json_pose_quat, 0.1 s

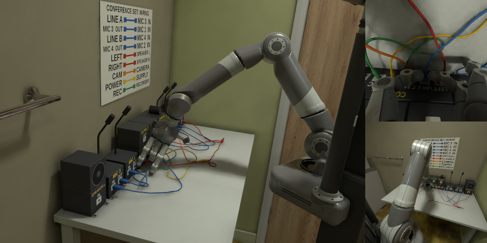R 550 414 35, 29 23 -93, -63 78 0, 8, tips 0 -17 159, 30 95 176, 0 14 161, -30 94 176. Camera -430 1059 574, 74 -60 -30, -61 -79 7
{"arm": {"position": [0.550, 0.414, 0.035], "rotation": [0.175, -0.328, 0.926, 0.060], "gripper": 0.008, "thumb": [0.000, -0.017, 0.159], "index": [0.030, 0.095, 0.176], "middle": [0.000, 0.014, 0.161], "ring": [-0.030, 0.094, 0.176]}}

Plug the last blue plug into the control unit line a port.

{"arm": {"position": [0.556, 0.420, 0.035], "rotation": [0.176, -0.331, 0.925, 0.062], "gripper": 0.000, "thumb": [0.000, 0.005, 0.144], "index": [0.030, 0.095, 0.177], "middle": [0.000, -0.018, 0.138]}}
